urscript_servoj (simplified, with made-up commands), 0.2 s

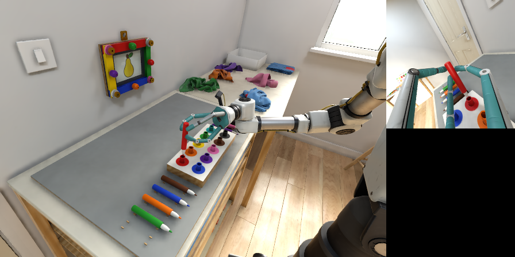R joints -2 42 -22 101 -45 46 -133, 478 -61 173, 35 94 -1, 48 -19 -86, 21, tips 0 -17 199, 16 9 199, -14 7 198. Torso joints 367. Base. Camera 234 390 529, 37 -75 -56, -86 -50 9
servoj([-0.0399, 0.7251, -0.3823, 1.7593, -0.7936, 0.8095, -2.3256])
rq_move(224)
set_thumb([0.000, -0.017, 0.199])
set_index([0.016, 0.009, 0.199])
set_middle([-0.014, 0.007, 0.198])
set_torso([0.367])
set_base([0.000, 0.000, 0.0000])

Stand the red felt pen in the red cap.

servoj([-0.0428, 0.6919, -0.3863, 1.7060, -0.7906, 0.8407, -2.3770])
rq_move(246)
set_thumb([0.000, -0.016, 0.198])
set_index([0.011, 0.006, 0.197])
set_middle([-0.010, 0.006, 0.198])
set_base([0.000, 0.000, 0.0001])
